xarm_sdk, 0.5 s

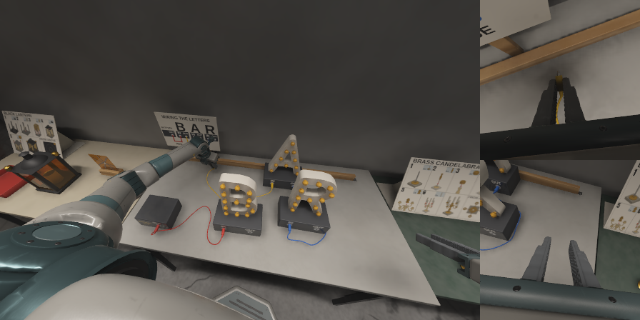R 511 -445 259, 67 22 -71, 33 -94 2, 33. L 704 434 43, 35 -2 -94, 0 -100 2, 12. Base. Camera 131 30 781, 66 26 -71, 37 -93 0
right.set_servo_cartesian([510.8, -445.2, 259.1, 178.6, -45.1, 20.0])
right.set_gripper_position(221)
left.set_servo_cartesian([704.5, 433.5, 42.9, 178.5, -20.7, 0.5])
left.set_gripper_position(78)
base.move(0.0, 0.0, 0.0)

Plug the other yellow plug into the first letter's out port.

right.set_servo_cartesian([509.9, -445.1, 259.6, 178.7, -45.1, 20.0])
left.set_servo_cartesian([658.3, 315.4, 143.0, 167.8, -13.6, -5.7])
left.set_gripper_position(2)
base.move(-0.1, 0.0, 0.0)
